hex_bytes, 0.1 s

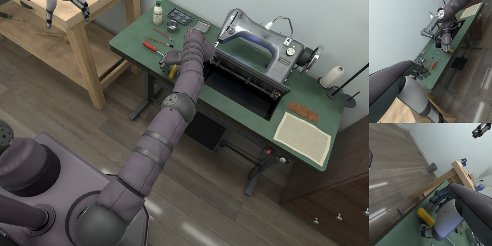R 59 861 755, 1 97 23, -97 -5 22, 42, tips 16 12 139, 21 69 141, 4 70 141, -13 69 136, -27 72 121. L -352 622 743, 0 100 0, -87 0 -49, 114, tips 15 25 137, 21 -109 140, 4 -110 141, -13 -110 136, -28 -109 119. Camera 1646, 12 87 48, 99 -14 0

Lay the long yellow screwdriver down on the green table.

7D280A7108008008006FD7FA77680080088D80080087F800800880807800885806800800800800800800000800800800800800800800800800800800800800800800
